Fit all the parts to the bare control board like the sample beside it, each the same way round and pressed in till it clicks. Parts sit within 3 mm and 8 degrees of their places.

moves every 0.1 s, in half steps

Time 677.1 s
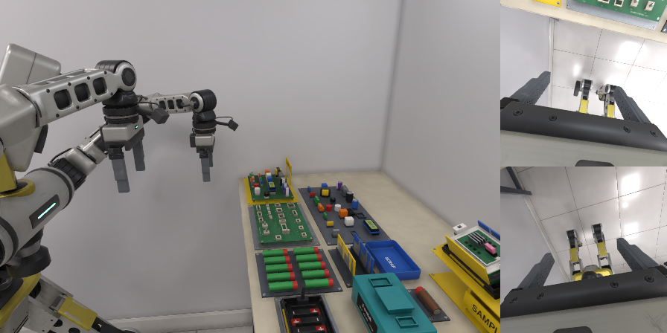C520 R434566413500600500505500400110e404525349 L465589479500600500505500400110e404547517

hold
R500498500 L500498500
R500490500e500490500 L500490500e500490500
R500480500e500478500 L500480500e500478500
R500470500e500468500 L500470500e500468500
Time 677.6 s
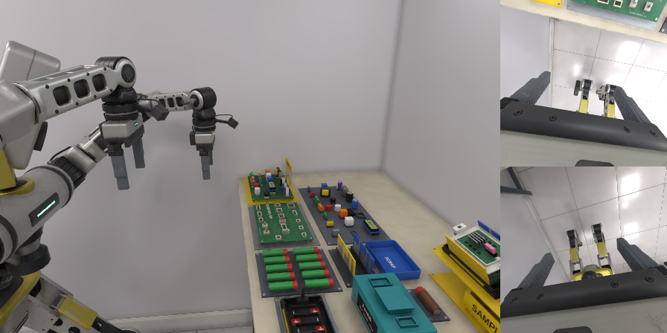C520 R434563413500600500505500400110e404523349 L465587479500600500505500400110e404544517

R500462500e500462500 L500462500e500462500
R500452500e499458502 L500452500e501458498
R500448500e499458502 L500448500e500456497
R500454500e499458502 L500454500e500458497
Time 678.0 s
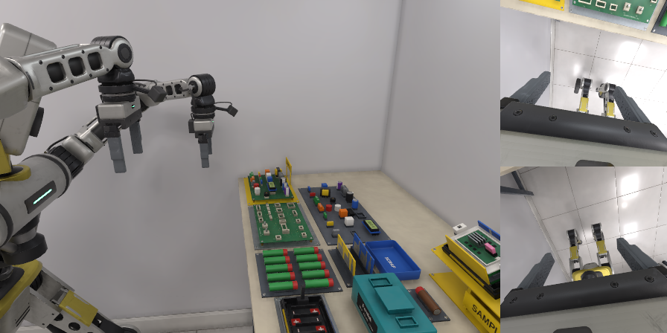C520 R434554413500600500505500400110e404515349 L465577479500600500505500400110e404536516

R500460500e500460500 L500460500e500460500
R500460500e500460500 L500460500e500460500
R500462500e501460498 L500462500e500460500
R500460500e500460500 L500460500e500460500
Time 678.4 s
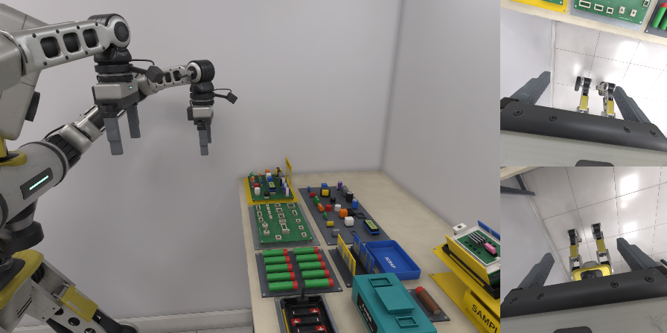C520 R434545413500600500505500400110e404506349 L465568479500600500505500400110e404527516

R500460500e500460500 L500460500e500460500
R500458500e500460500 L500458500e500460500
R500460500e500460500 L500460500e500460500
R500462500e500460500 L500462500e500460500
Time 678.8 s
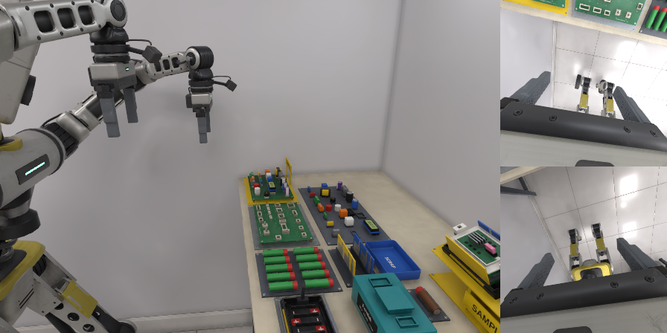C520 R434536413500600500505500400110e404497349 L465559479500600500505500400110e404518516

R500464500e500460500 L500464500e500460500
R500460500e500460500 L500460500e500460500
R500460500e500460500 L500460500e500460500
R500460500e500460500 L500460500e500460500
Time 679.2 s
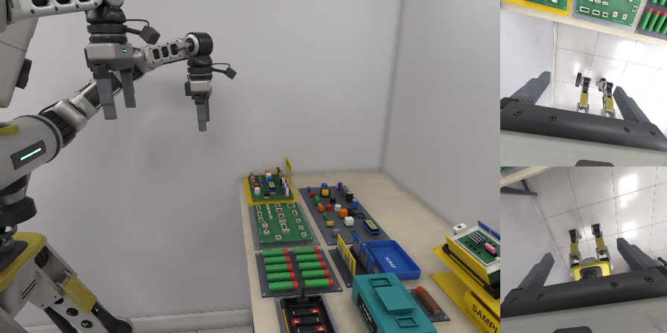C520 R434529413500600500505500400110e404489349 L465552479500600500505500400110e404509516

R500460500e500460500 L500460500e500460500
R500460500e500460500 L500460500e500460500
R500462500e501460498 L500462500e502462501
R500460500e500458500 L500460500e500460500
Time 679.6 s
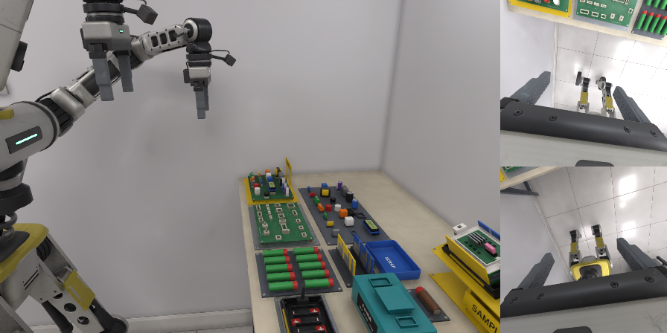C520 R434519413500600500505500400110e404480349 L465543479500600500505500400110e404501516

R500458500e500458500 L500458500e500458500
R500458500e500458500 L500458500e500458500
R500462500e501460498 L500462500e500460500
R500470500e502462497 L500470500e500462503
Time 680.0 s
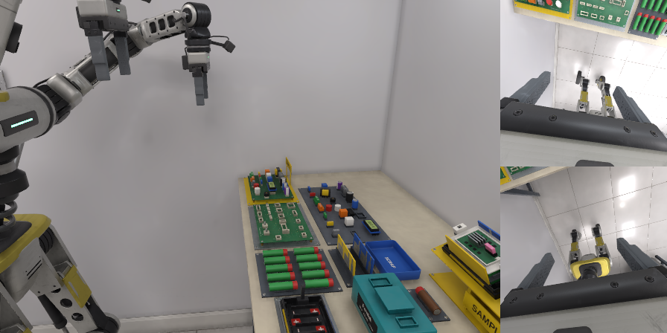C520 R434510413500600500505500400110e404471349 L465534479500600500505500400110e404492516

R500480500e502470497 L500480500e500472503
R500490500e501484498 L500490500e500486503
hold
hold
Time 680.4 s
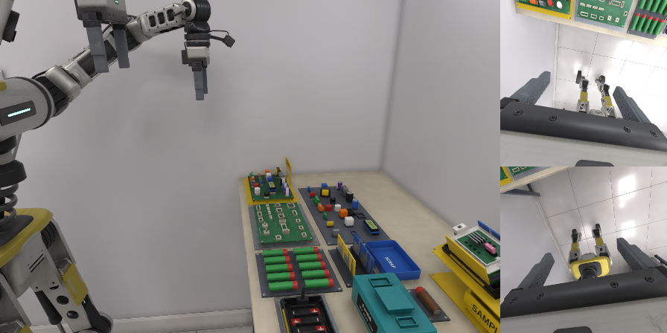C520 R434508413500600500505500400110e404467349 L465531479500600500505500400110e405488517

hold
hold
B501500500
B507500500
B516500500
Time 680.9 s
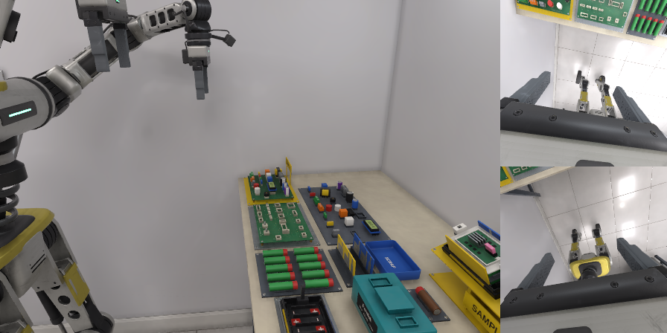C520 R435507413500600500505500400110e405467349 L466531479500600500505500400110e405488517

B527500499
B537500499
B545500499
B552500499
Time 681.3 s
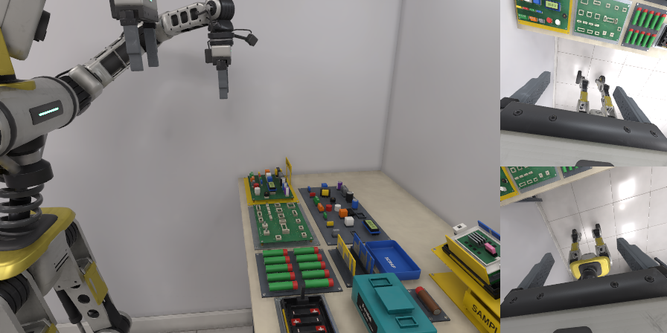C520 R449507414500600500505500400110e420467349 L481531480500600500505500400110e420488518

B559500499
B564500499
B567500498
B568500498
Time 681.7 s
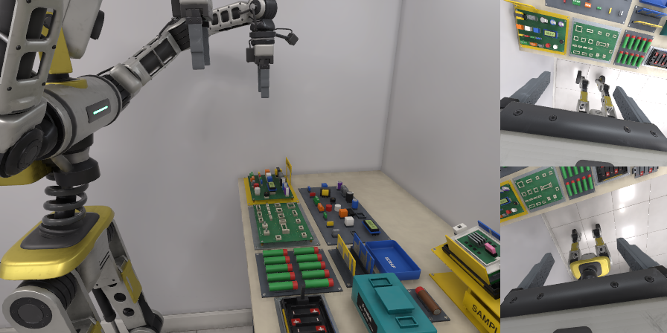C520 R480508415500600500504500400110e446467350 L512531481500600500504500400110e447488519

L500500500 B569500499
B567500499
B564500499
B560500498
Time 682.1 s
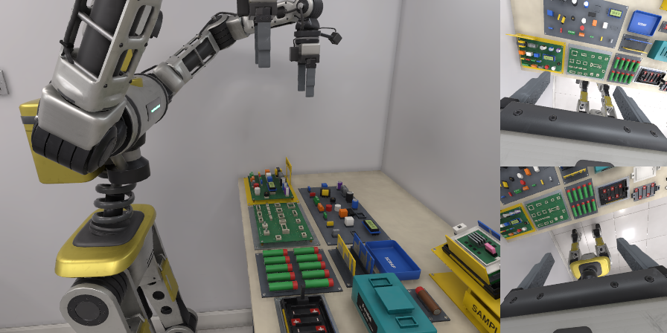C520 R509508416500600500504500400110e475467352 L540531482500600500504500400110e477488520

B554500499
B546500499
B537500499
B529500499
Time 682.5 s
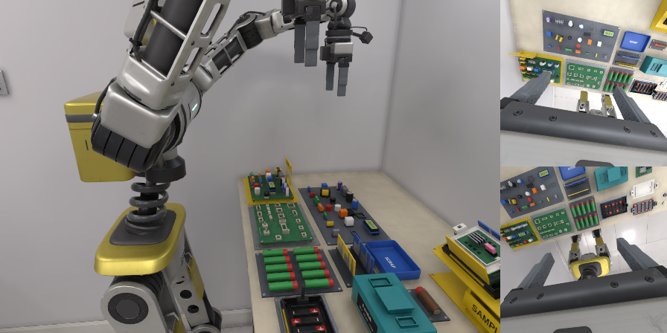C520 R528508416500600500504500400110e495467352 L560531482500600500504500400110e498488520

B519500500
B509500500
hold
hold
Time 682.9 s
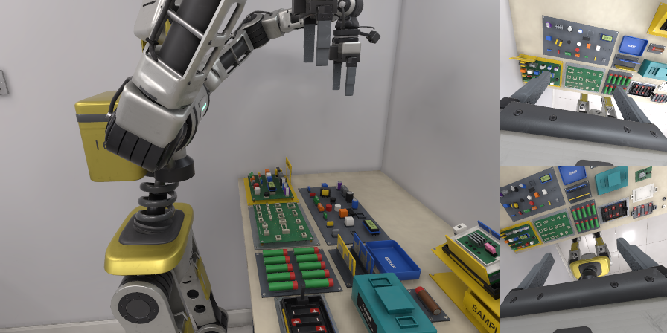C520 R531507416500600500504500400110e500467352 L563531482500600500504500400110e503488520

hold
hold
hold
hold
E500501
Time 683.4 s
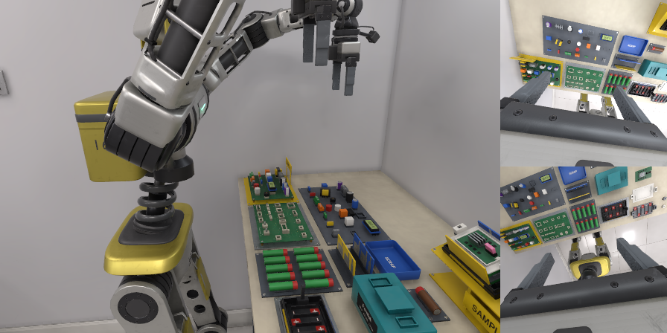C520 R531507416500600500504500400110e500467352 L563531482500600500504500400110e503488520

E495514
E484542
E473572
E466592
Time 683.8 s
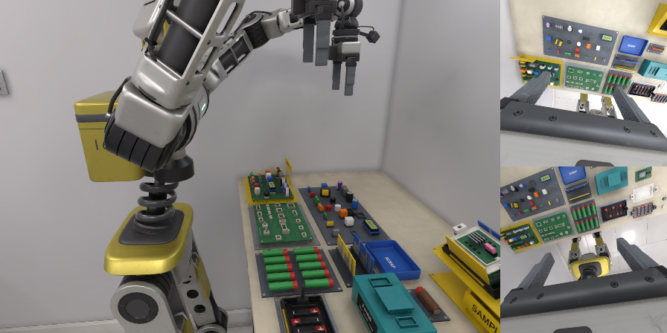C520 R531507416500600500504500400110e500467352 L563531482500600500504500400110e503488520

E467589
E476565
hold
hold
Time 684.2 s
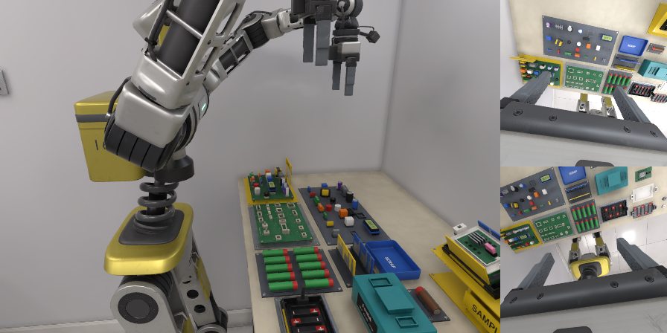C520 R531507416500600500504500400110e500467352 L563531482500600500504500400110e503488520

hold
hold
hold
hold
L500520500500500500460
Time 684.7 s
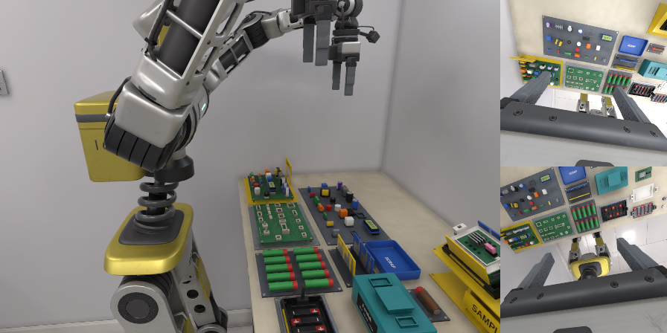C520 R531507416500600500504500400110e500467352 L563531482500600500504500400109e503488520

L500544500500500500460
L500570500500500500460
L500584500500500500460
L500592500500500500470e506528514
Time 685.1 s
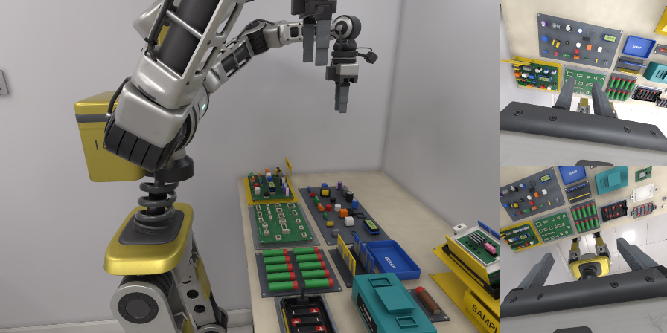C520 R531507416500600500504500400110e500467352 L563544482500600500503500400030e504493524

L499592502500496500500e506528514
L495592511500474500500e503528517
L490594524498446499500e496528522
L485594535498420499500e489532528
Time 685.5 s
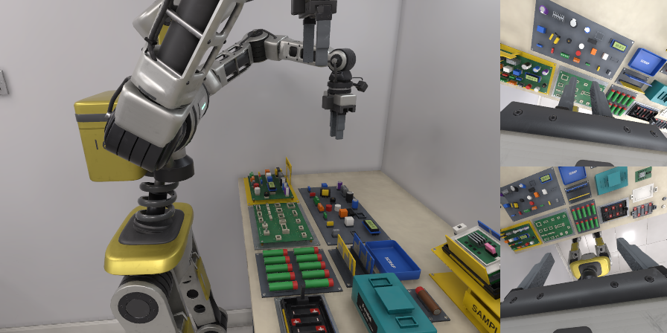C520 R531507416500600500504500400110e500467352 L562565485500600500523500403025e504499527

L483592540500404500500e489544532
L481594544500396500500e487556536
L483604545500392500500e488562534
L483644545500392500500e498564521
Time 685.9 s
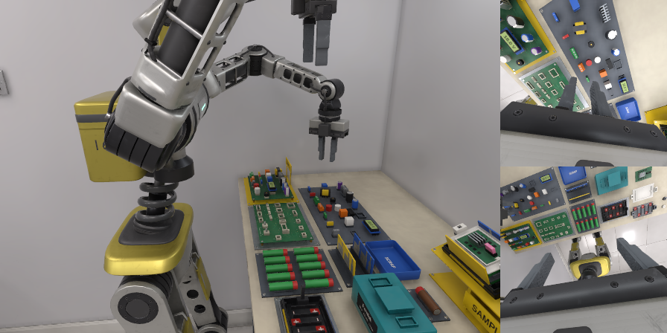C520 R531507416500600500504500400110e500467352 L558589495500600500588500452025e502510534

L481678544500396500500
L483664536500416500500e508578506
L490620526501438498500e501576507
L496562513501466498500e497548507
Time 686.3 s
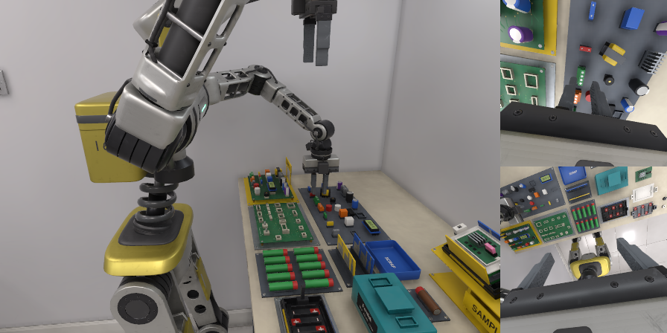C520 R531508416500600500504500400110e500468352 L554620502500600500600500506025e503526536

L497520505
hold
hold
hold
L496504498
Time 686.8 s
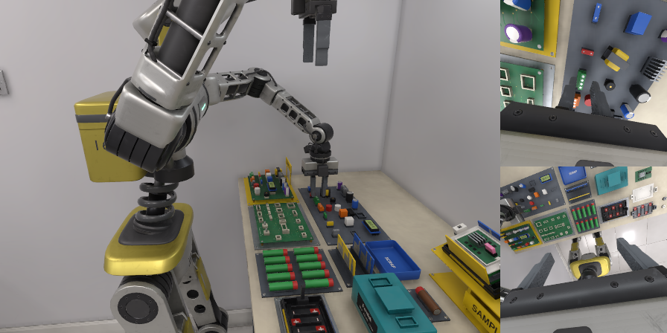C520 R531508416500600500504500400110e500467352 L554621502500600500600500508025e503529536

L491508496498500499500
L492514498
L496518500
L500520500
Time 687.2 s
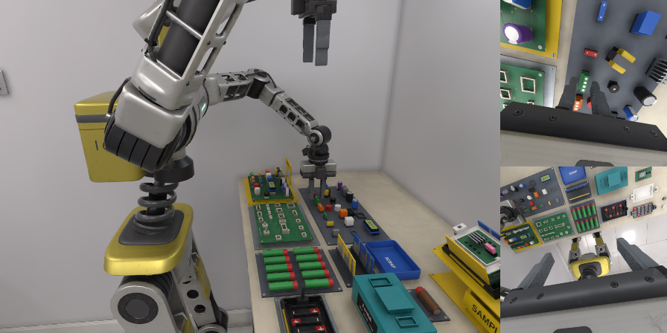C520 R531507416500600500504500400110e500467352 L553624502501600500600499508025e503530537

L501518498
L500510500
L499504502500500500475
hold
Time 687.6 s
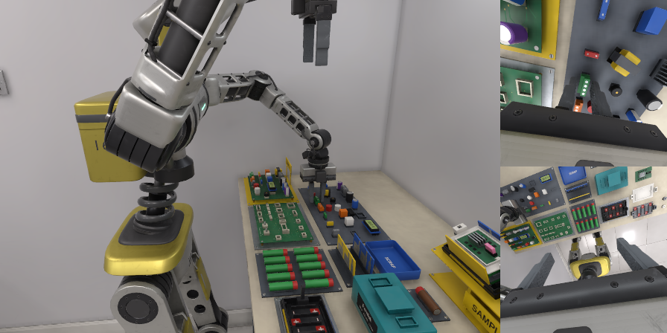C520 R531507416500600500504500400110e500467352 L553626501501600500600499508025e503531536

hold
L500502500
L500498500
L500476500
L496454498
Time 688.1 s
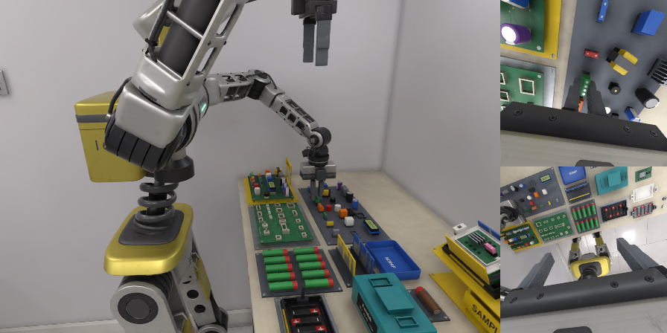C520 R531508416500600500504500400110e500467352 L553623502501600500600499508013e503530536

L473458491
L443476486
L412488480e450502534
L394490475e441508536
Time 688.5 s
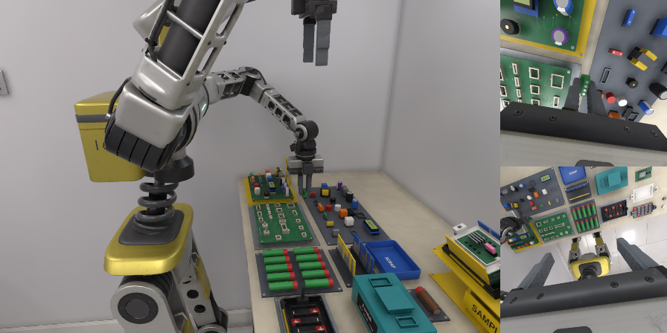C520 R531507416500600500504500400110e500467352 L542618499501600500600499508013e495528542

L385494471
L383500470
L385506471501498503500e447522521
L389510473e454522518
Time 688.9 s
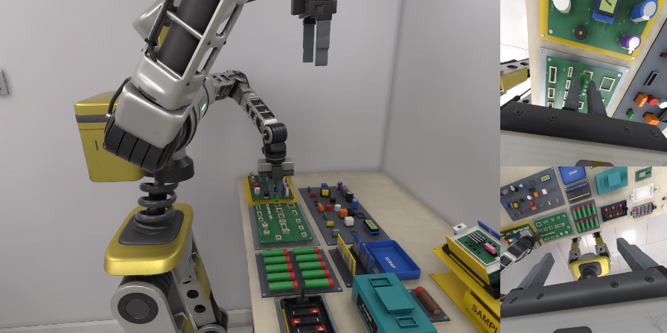C520 R531508416500600500504500400110e500467352 L517618493501600500600499508013e483531548

L408510478
L434508484
L466506492
hold
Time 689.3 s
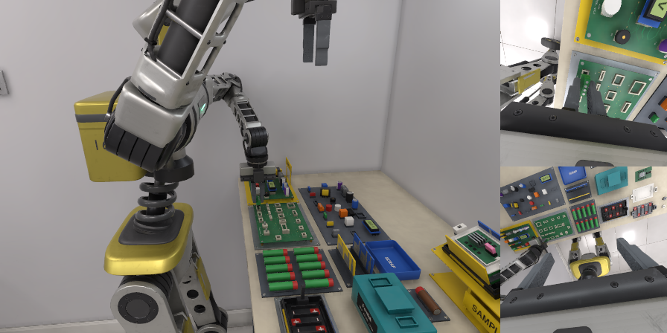C520 R531507416500600500504500400110e500467352 L503619489500600500600500509013e477533550

hold
L500500500
L500502500
L500508500500502500500
L502516501
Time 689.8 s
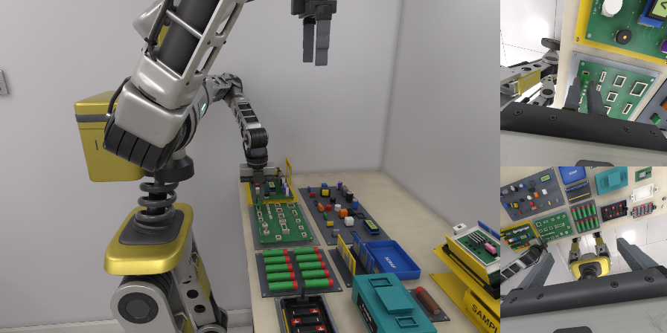C520 R531507416500600500504500400110e500467352 L503621489500600500600500508013e478534549

L502520501
L500522500
L499522502
L499526502e500516500
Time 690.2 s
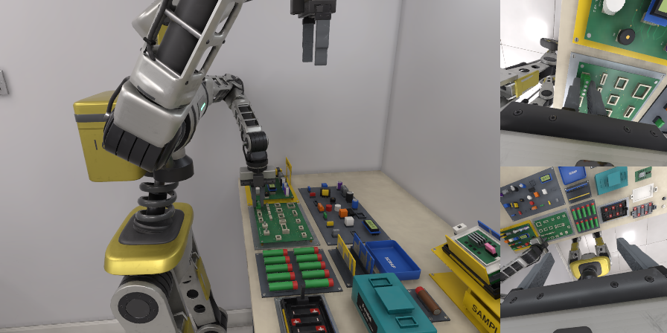C520 R530507416500600500504500400110e500467352 L503623489501600500600499508013e479535549

L499530502e501520498
L499530502e504518497
hold
hold
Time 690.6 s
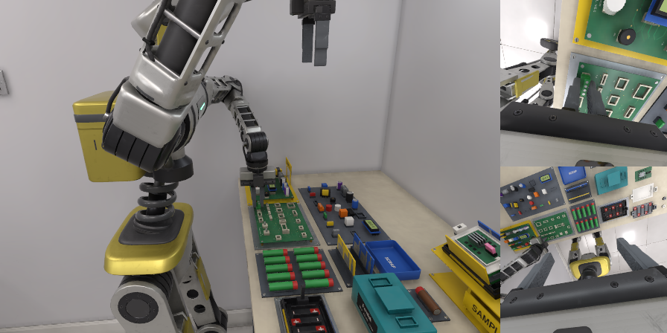C520 R530508416500600500504500400110e500467352 L503623489500600500600500508013e478536549

hold
hold
L499514502
L499500502
L500496500
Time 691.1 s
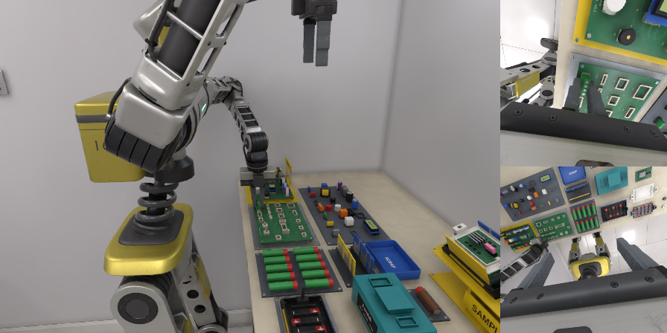C520 R531508416500600500504500400110e500467352 L503623489500600500600500508013e477536549

hold
L500496500
hold
L500496500500500500510
L500498500500500500506
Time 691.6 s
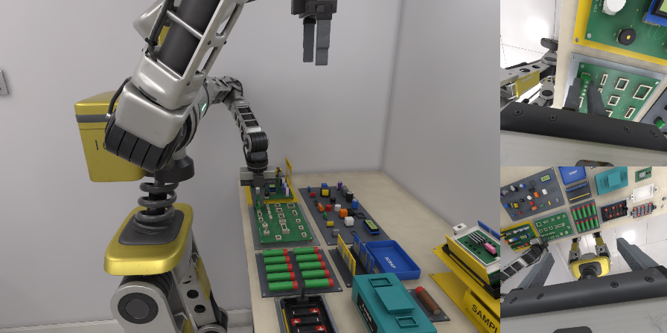C520 R531507416500600500504500400110e500467352 L503623489500600500600500508023e478536549

L500500500
L500504500500500500504
hold
hold
